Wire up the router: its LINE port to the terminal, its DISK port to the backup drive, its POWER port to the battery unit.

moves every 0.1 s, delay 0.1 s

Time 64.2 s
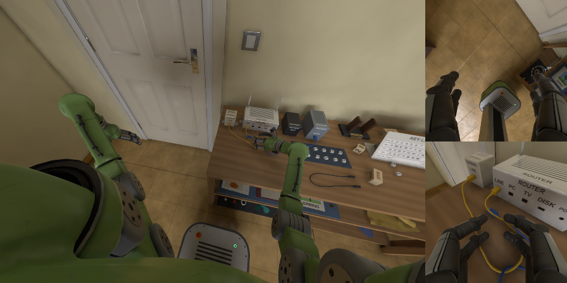C554 R568668377460558571588500548026t518479646i518521647m482521647r482479646e565637261 L397637341502600507585495552126t518574647i518426647m482426647r482574647e438603278

R487505480
R484500477500498500500
R481499477
R478499480500498501500
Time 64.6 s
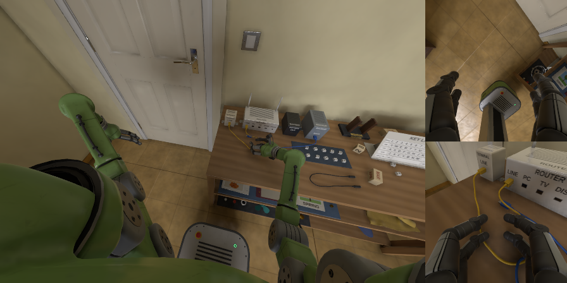C554 R562670369459558571587500550026t518479646i518521647m482521647r482479646e561640253 L397637341502600507585495552126t518574647i518426647m482426647r482574647e438603278

R475500484500497501500
R472500488501497500500
R469500491501497500500
R468499492500497501500
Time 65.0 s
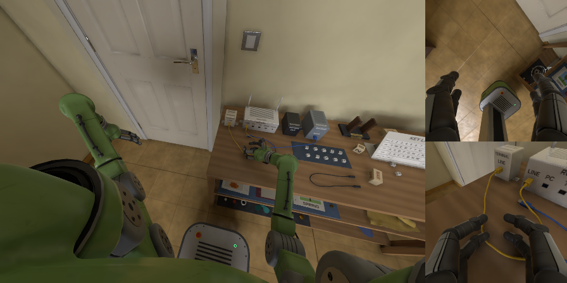C554 R549670362457557570585499553026t518479646i518521647m482521647r482480646e556642244 L397637341502600507585495552126t518574647i518426647m482426647r482574647e438603279

R468499493500497501500
R469500494500497500500r500498501
R471500495
R479500496500498500500r500497501
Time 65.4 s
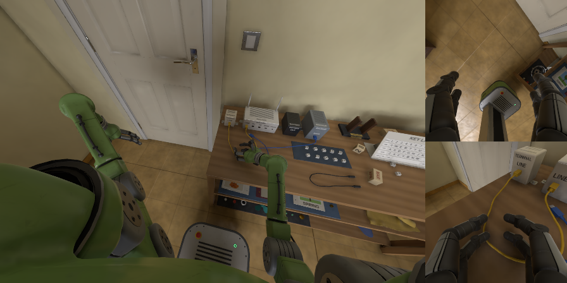C554 R538670360454558568583500556026t518479646i518521647m482521647r482481646e554642242 L397637341502600507585495552126t518574647i518426647m482426647r482574647e438603279

R490500497r500496501
Rr500495501
hold
Rr500495501
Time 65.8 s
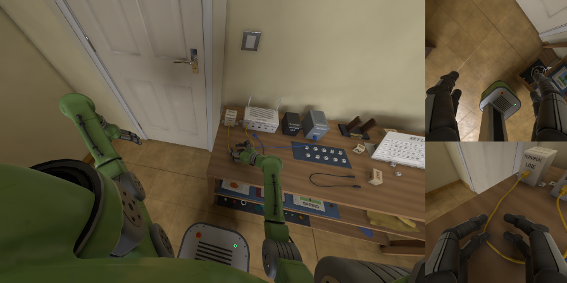C554 R533670359453558567582500557026t518479646i518521647m482521647r482480646e554642241 L397637341502600507585495552126t518574647i518426647m482426647r482574647e438603279

R502495501t500495500i500505500m500506500r500489501
R504486504t500490500i500511500m500511500r500482501
R510475510501501501500
R517468515500502501500r500495500
R525470520500505500500r500502499
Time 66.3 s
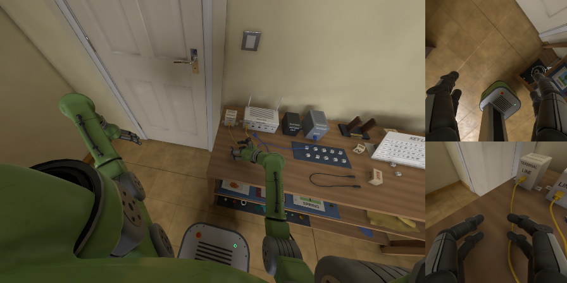C554 R535665362453557568582500557043t518470646i518529647m482529647r482466647e554641244 L397637341502600507585495552126t518574647i518426647m482426647r482574647e438603279

R532480525500508500500
R536491528501511500500
R538496528501512500500r500501500
R538498528501513500500
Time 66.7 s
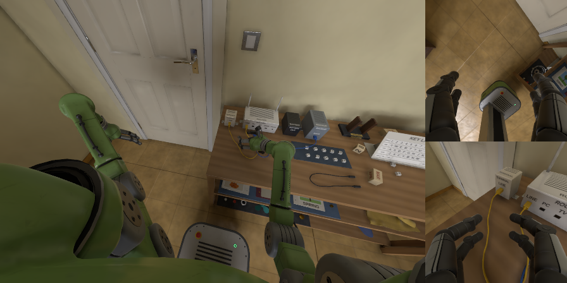C554 R548656372460557572588501548047t518469646i518532647m482532647r482468646e557638253 L397637341502600507585495552126t518574647i518426647m482426647r482574647e438603279

R539498528501513500500
R536498526501512500500
R530498521501510500500
R520498514501507499500
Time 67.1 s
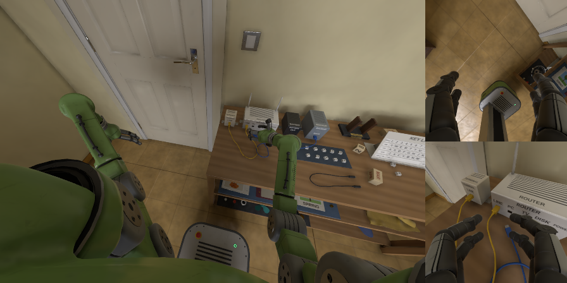C554 R564656384473556578595501532047t518469646i518532647m482532647r482468646e561635262 L397637341502600507585495552126t518574647i518426647m482426647r482574647e438603278

R510499506500504499500
hold
hold
hold
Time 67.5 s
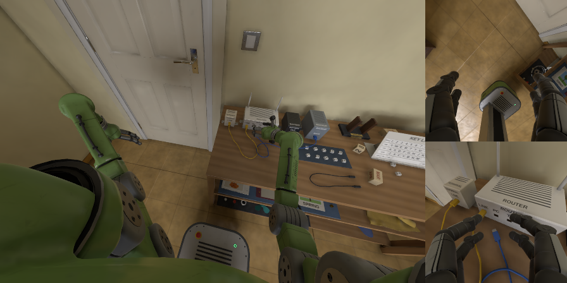C554 R569655388478556580597500526047t518469646i518532647m482532647r482468646e562634265 L397637341502600507585495552126t518574647i518426647m482426647r482574647e438603278

R502509498504499501500t500504500i500495500m500495500r500505500
R504519497508497502500t500510500i500489500m500489500r500510500
R505527497509496503500t500504500i500493499m500493499r500507499
R504527498509497503500t500515496i500477493m500477493r500523493
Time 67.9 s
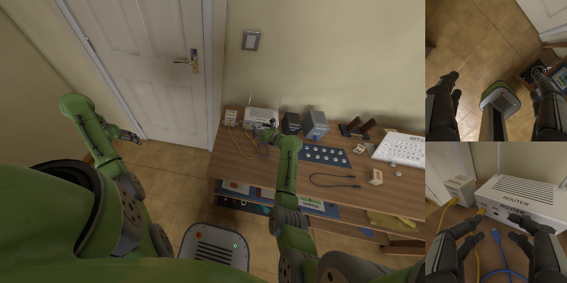C554 R570660388475550583596500529035t518475646i518526647m482526647r482474646e563637262 L397637341502600507585495552126t518574647i518426647m482426647r482574647e438603278

R503522499506498502500t500502500i500497500m500497500r500502500
R501514499t500507499i500491498m500491498r500508499
R500509500501500500500t500516494i500480491m500480491r500520492
R500508500t500498501i500505502m500505502r500496502
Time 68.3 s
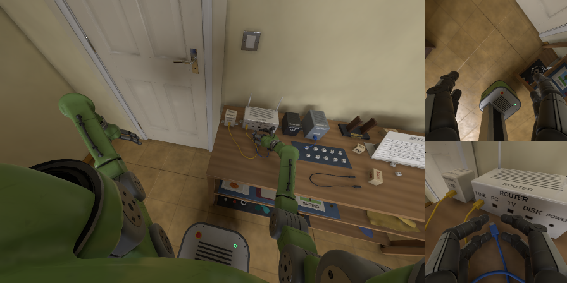C554 R571668388472544585595500531020t518481645i518516645m482516645r482483645e563638262 L397637341502600507585495552126t518574647i518426647m482426647r482574647e438603278

R499505500
hold
Rm500509502r500492502
Rm500506501r500495501
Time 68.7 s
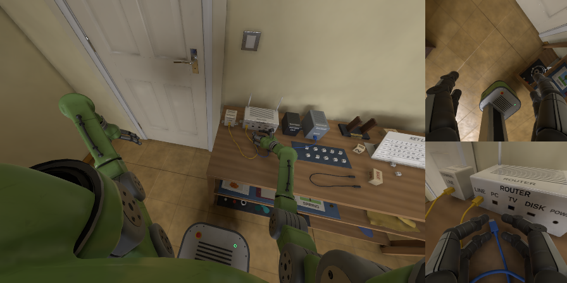C554 R571670389472544586595500531024t518479646i518520646m482519646r482481646e563638262 L397637341502600507585495552126t518574647i518426647m482426647r482574647e438603278

Rm500505501r500495501
R500501501
R499501502
hold
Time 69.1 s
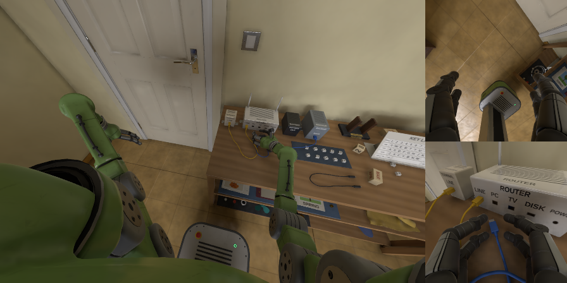C554 R571670389472544586595500531026t518479646i518521647m482522647r482478646e563638263 L397637341502600507585495552126t518574647i518426647m482426647r482574647e438603279

hold
hold
Rt500504500i500495500m500496500r500504500
R499500499m500495500r500505500
Rt500504500i500495500
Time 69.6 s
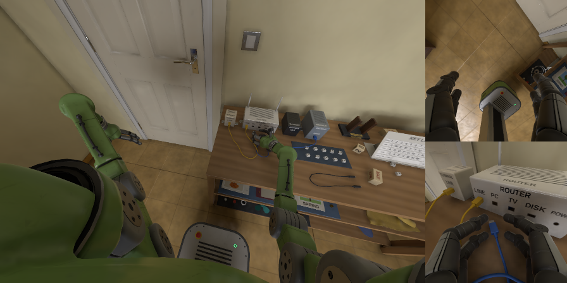C554 R571670389472544586595500531023t518481646i518519647m482522647r482478647e563638263 L397637341502600507585495552126t518574647i518426647m482426647r482574647e438603279

R500500499t500504500i500495500m500494500r500505500
Rt500504500i500495500m500494500r500505500
Rt500504500i500495500m500494500r500505500
Rt500504501i500494500m500494500r500505500
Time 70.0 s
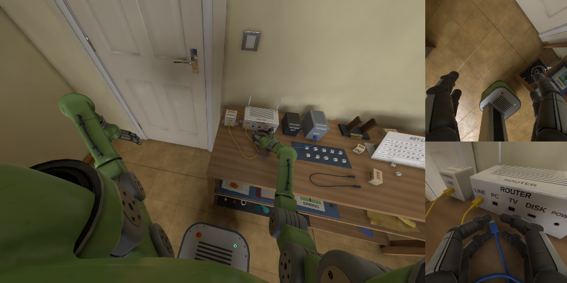C554 R570670389472544586595500531012t518486646i518513647m482517647r482484647e563638263 L397637341502600507585495552126t518574647i518426647m482426647r482574647e438603278

Rt500504500i500495500m500493499r500505500
Rt500505500i500494500m500493499r500505500
Rt500506500i500494500m500493499r500506500
Rt500505500i500494500m500499500r500506500
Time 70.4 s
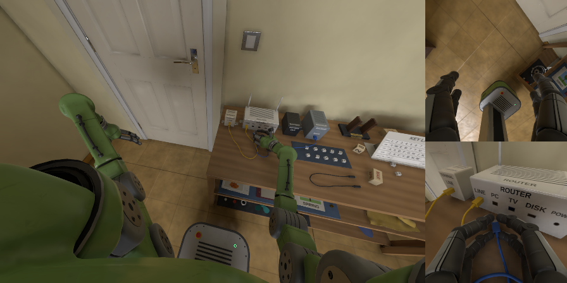C554 R570670389472544586595500531000t518492647i518507647m482510647r482489647e563638263 L397637341502600507585495552126t518574647i518426647m482426647r482574647e438603278

Rt500505500i500494500r500506500
Rt500506499i500494499r500504499
Rt500507499m500500499r500502499
R502494499500501500500t500508496i500487494m500488496r500512495
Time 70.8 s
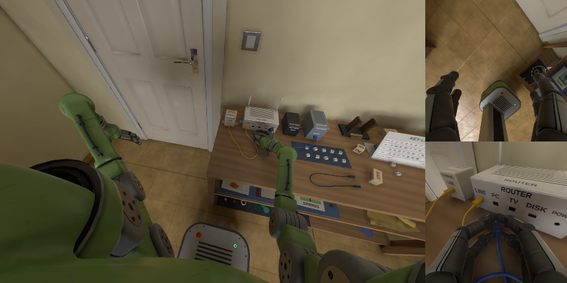C554 R570670389472544585595500531000t518494648i518506649m482512647r482492648e563638263 L397637341502600507585495552126t518574647i518426647m482426647r482574647e438603279

R503485499500503500500t500518489i500471482m500473486r500527485
R506481499500509500500t500519488i500470481m500472485r500527484
R510485497500514500500t500524486i500464476m500465479r500534478
R512491496500518500500t500534476i500452459m500453463r500547461
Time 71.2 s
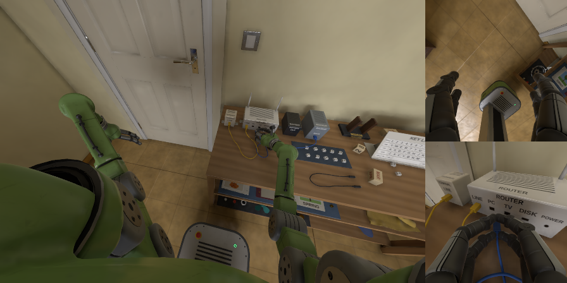C554 R572666389479544587597500523000t518495647i518505648m482511647r482493648e562638261 L397637341502600507585495552126t518574647i518426647m482426647r482574647e438603278

R513495496501519500500t500534475i500452458m500452462r500547460
R512496497501519500500
R512498497500518500500
R511497497500517499500t500533476
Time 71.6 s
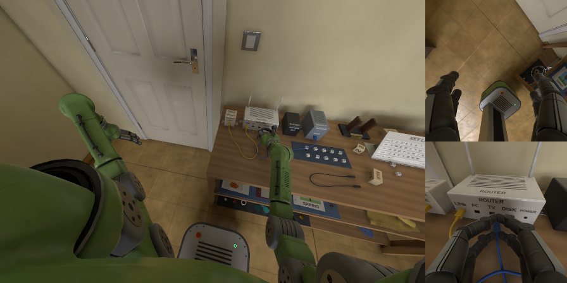C554 R578663388503544590600501496000t518496646i518505648m482511647r482493648e559639257 L397637341502600507585495552126t518574647i518426647m482426647r482574647e438603278

R510497497500514499500
R506498498501509500500
R503499499
hold
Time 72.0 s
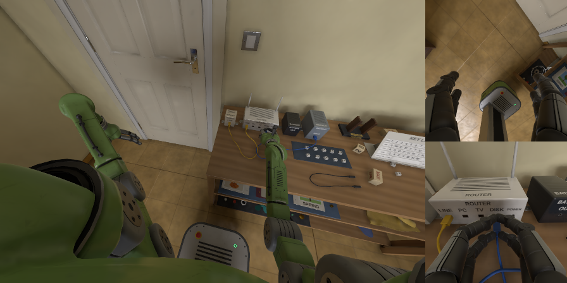C554 R582663387518544588598500480000t518496646i518505648m482511647r482493648e557638256 L397637341502600507585495552126t518574647i518426647m482426647r482574647e438603278

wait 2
Rt500505495i500481488
Rt500483500i500508500
Rt500483500i500508499
Rt500482501i500509499
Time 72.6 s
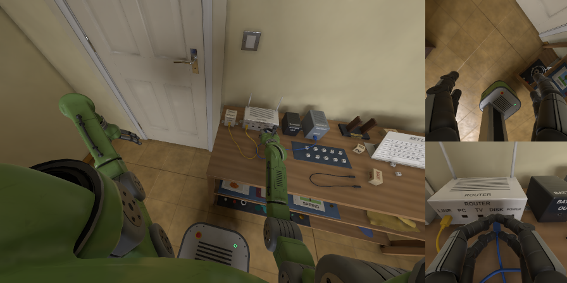C554 R582663387518544588598500479000t518491646i518504646m482511647r482493648e557638256 L397637341502600507585495552126t518574647i518426647m482426647r482574647e438603278

Ri500509500
Ri500511500
Ri500512501
hold
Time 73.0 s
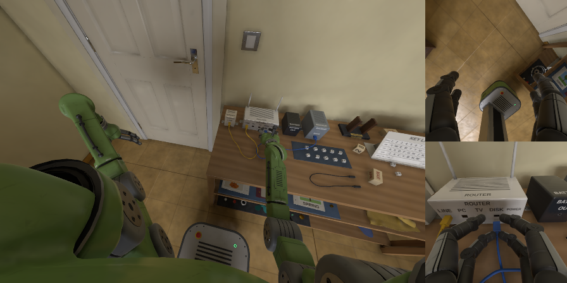C554 R582663387518544588598500480025t518474647i518515646m482511647r482493648e557638256 L397637341502600507585495552126t518574647i518426647m482426647r482574647e438603278

hold
hold
R501499503500503500500
R501499507500504500500
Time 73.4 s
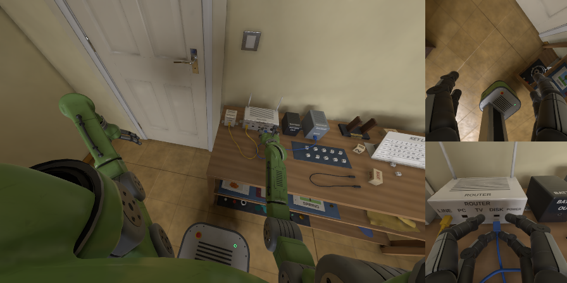C554 R582663387519544588598500479034t518474647i518524647m482511647r482493648e557638256 L397637341502600507585495552126t518574647i518426647m482426647r482574647e438603278

R501499508500503500500
R502499506
R502499504
R502499504
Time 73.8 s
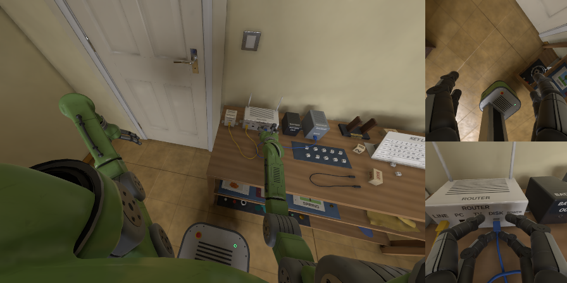C554 R582663390522544587597500475034t518474647i518524647m482511647r482493648e557637259 L397637341502600507585495552126t518574647i518426647m482426647r482574647e438603278

R502499504
hold
hold
R502499504
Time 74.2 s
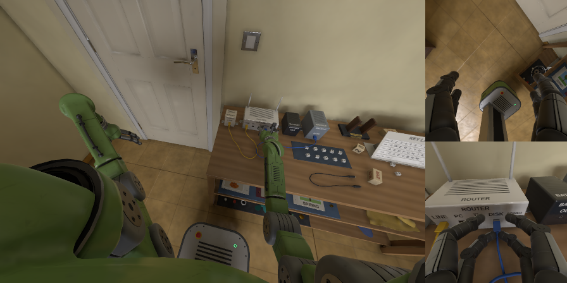C554 R583663391522544587597500475034t518474647i518524647m482511647r482493648e557637261 L397637341502600507585495552126t518574647i518426647m482426647r482574647e438603279

R503498506
R503498507
R503497508
R504497509
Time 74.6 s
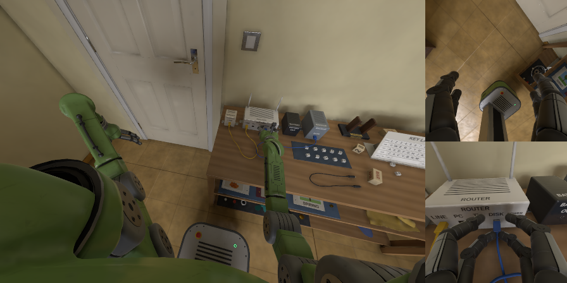C553 R583663392522545587597500476034t518474647i518524647m482511647r482493647e557637262 L397637341502600507585494552126t518574647i518426647m482426647r482574647e438603279

R504498510
hold
Ri500502500
hold
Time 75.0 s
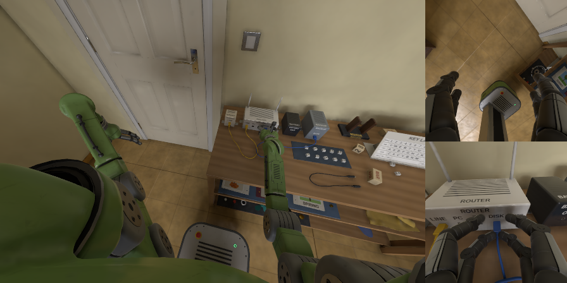C553 R583663393522545587597500476034t518474647i518524647m482511647r482493647e558636263 L397636341502600507585494552126t518574647i518426647m482426647r482574647e438603280

hold
R502499504
R502499502
R501500499
R500500497
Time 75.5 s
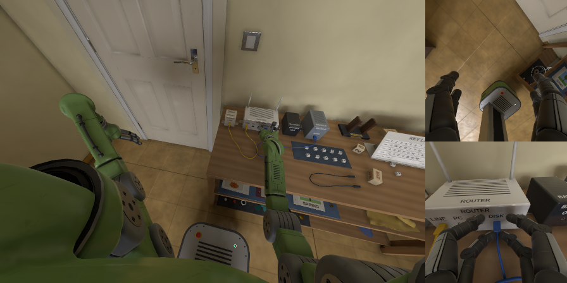C554 R583663392522545587597500476036t518474647i518526647m482511648r482493647e557636262 L397637341502600507585495552126t518574647i518426647m482426647r482574647e438603279

R500500497
hold
hold
Rm500488494r500513492
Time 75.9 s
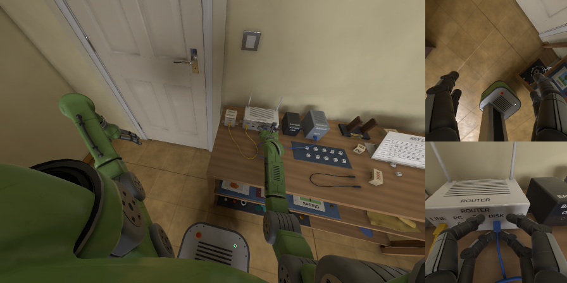C554 R583663392522544587597500475036t518474647i518526647m482511648r482493647e557637261 L397637341502600507585495552126t518574647i518426647m482426647r482574647e438603278

Rm500509499r500491499
hold
Rm500508499r500491499
Rm500507501r500489501
Rm500502501r500494501
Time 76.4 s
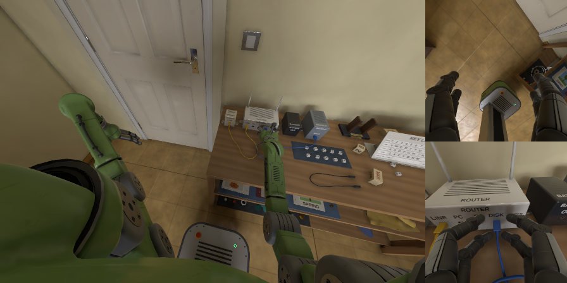C554 R583663391522544587597500475036t518474647i518526647m482518646r482486646e557637260 L397637341502600507585495552126t518574647i518426647m482426647r482574647e438603278

hold
Rm500499500
hold
Rr500501500
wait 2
R500491496 L508500505503504500500t500494500i500506500m500506500r500494500
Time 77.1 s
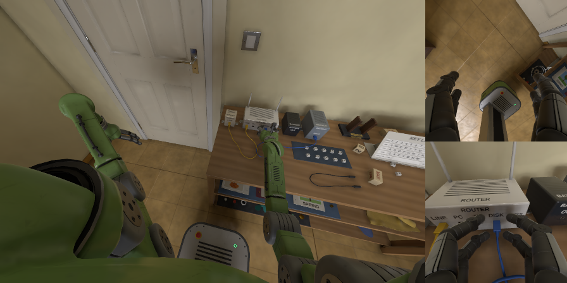C554 R583663391522544587597500475036t518474647i518526647m482520647r482481647e557637260 L397637341502600507585495552126t518574647i518426647m482426647r482574647e438603278

R499481493 L516501512505509499500t500489500i500511500m500511500r500489500
R501471489e499498497 L524501518507514498500t500488500i500512500m500512500r500488500e504513504
R505465486499501501500e501499494 L529501522509516497500t500491500i500511500m500511500r500489500e502509503
R514466484498502503500 L532502524509517496500t500494500i500511500m500511500r500489500
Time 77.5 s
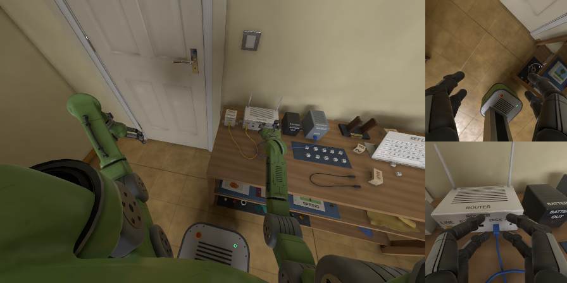C554 R583654388522544587597500475036t518474647i518526647m482520647r482481647e557636258 L404637347505599514592490538109t518562647i518438647m482438647r482562647e439605279

R524471483497503504500 L532502523509517496500t500495500i500511500m500511500r500489500
R532477483496504505500 L534503523509517496500t500495500i500511500m500511500r500489500
R536482483496504506500 L536503522509517496500t500493500i500511500m500511500r500489500
R537484483496504507500 L537503522509517496500t500492500i500511500m500511500r500489500
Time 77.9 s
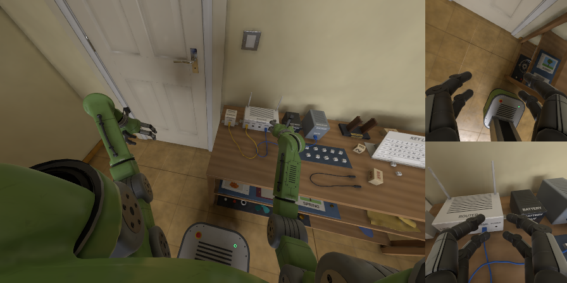C554 R593642381523549584595505471036t518474647i518526647m482520647r482481647e559634257 L418638358515596524597481512089t518555647i518450647m482450647r482550647e441609280

R537484482496504507500 L538504521509518495500t500492500i500511500m500511500r500489500
R536485481496503506500 L539504520509518495500t500492500i500512500m500512500r500488500
R536487480497503506500 L541504519509517496500t500491500i500505500m500505500r500495500
R536488477497502506500 L544504517509517496500t500491500i500505500m500505500r500495500
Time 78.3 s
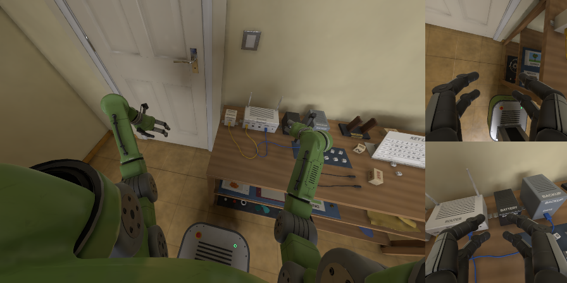C554 R609637374522556580593513466036t518474647i518526647m482520647r482481647e564631258 L435640367528591530596476484066t518545647i518464647m482464647r482536647e444612283

R535489475497502505500 L546504515509517496500t500490500i500504500m500504500r500496500
R533491473498501505500 L547503513510517496500t500497499i500507499m500507499r500493499
R532494471498499505500 L549502512510517496500t500486497i500524494m500524494r500476494
R530496469498498504500 L551502509509517496500t500496500i500501500m500501500r500499500
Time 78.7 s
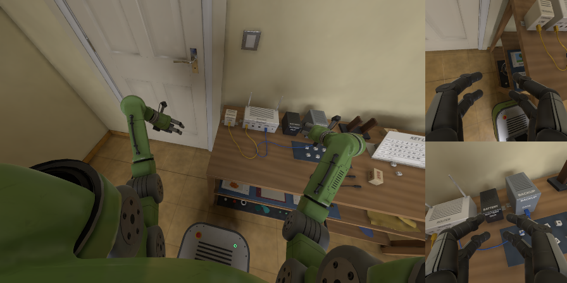C554 R623633363519560578591519464036t518474647i518526647m482520647r482481647e570628257 L455642374540586533587475458051t518536646i518469646m482469646r482531646e447616284

R528497467499498502500 L552501506509518496500t500488498i500511497m500511497r500489497
R524496464499497501500 L553499504509518495500t500503501i500488502m500488502r500512502
R520495462499496500500 L554498501509517495500
R516493461499495498500 L555498498509516495500i500490502m500490502r500510502
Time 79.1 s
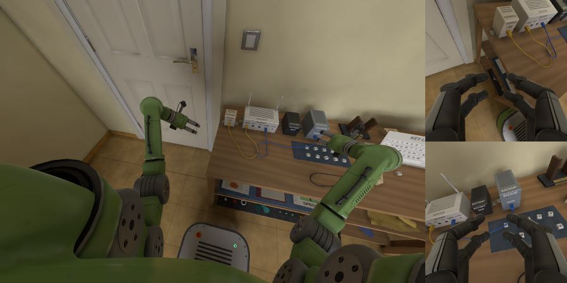C554 R634631349514562577592521467036t518474647i518526647m482520647r482481647e575627253 L478642377553579531571477434037t518528646i518475645m482475645r482525645e452619286

R514491460499495497500 L555499495509516496500
R512490460499495497500 L555501492509517496500
R510490459499495496500 L554504489509517495500
R509489459499494495500 L553506486508516494500
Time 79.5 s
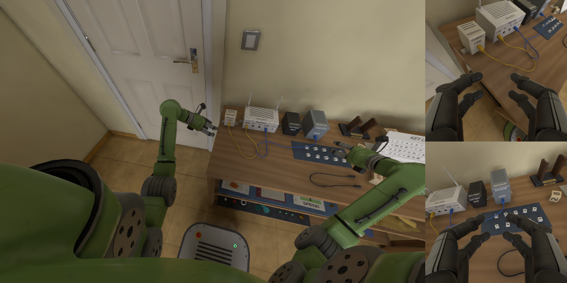C554 R640628332511562578595517474036t518474647i518526647m482520647r482481647e576626247 L502642375564572526552484416047t518532646i518468646m482468646r482531646e457621286

R508488459499494495500 L553508484508515494500
R506488460500494495500 L552509482508515495500
R505488459500494494500 L551511481508515495500
R505487460500494494500 L549512479508515494500
